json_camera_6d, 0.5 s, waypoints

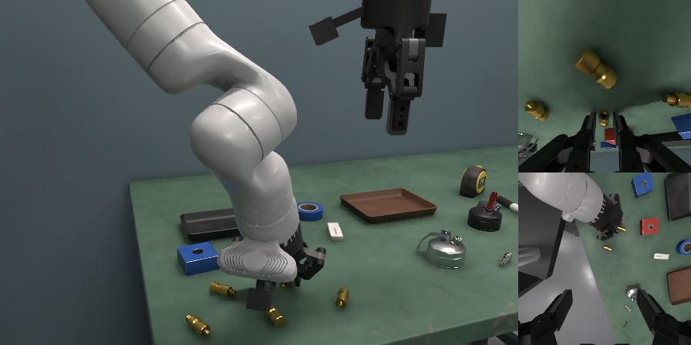R 153 -68 539, -1 95 31, -4 -31 95, 85. L 35 150 650, 16 63 76, -96 -8 27, 24. Camera 367, 0 -95 -30
{"right": {"position": [0.153, -0.068, 0.539], "rotation": [-0.999, 0.000, -0.044, -0.042, -0.309, 0.950], "gripper": 0.085}, "left": {"position": [0.035, 0.150, 0.650], "rotation": [-0.228, 0.775, -0.589, -0.961, -0.080, 0.266], "gripper": 0.024}}

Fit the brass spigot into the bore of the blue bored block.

{"right": {"position": [0.153, -0.068, 0.539], "rotation": [-0.999, 0.000, -0.044, -0.042, -0.309, 0.950], "gripper": 0.085}, "left": {"position": [0.034, 0.141, 0.647], "rotation": [-0.212, 0.769, -0.603, -0.964, -0.063, 0.258], "gripper": 0.000}}
